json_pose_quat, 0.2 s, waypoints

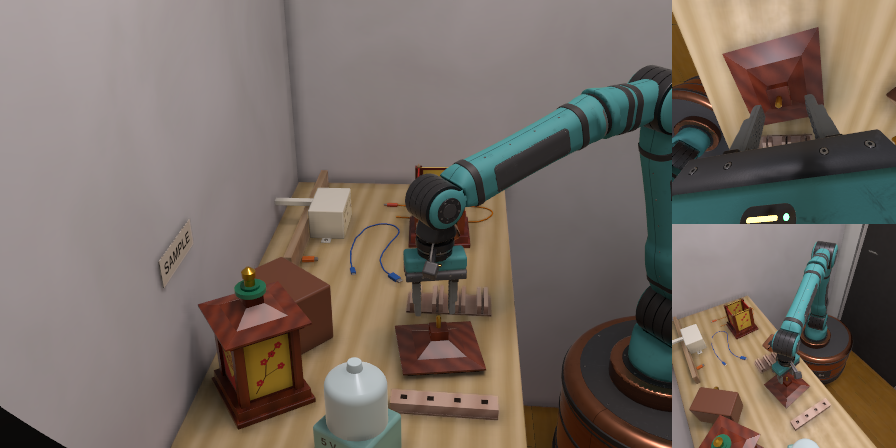R 714 264 908, -1 0 -100, 100 -8 -1, 54. Camera 984 1448 1723, -7 -88 -46, -99 10 -5
{"arm": {"position": [0.714, 0.264, 0.908], "rotation": [0.003, -0.733, -0.680, 0.001], "gripper": 0.054}}

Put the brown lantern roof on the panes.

{"arm": {"position": [0.705, 0.261, 0.893]}}
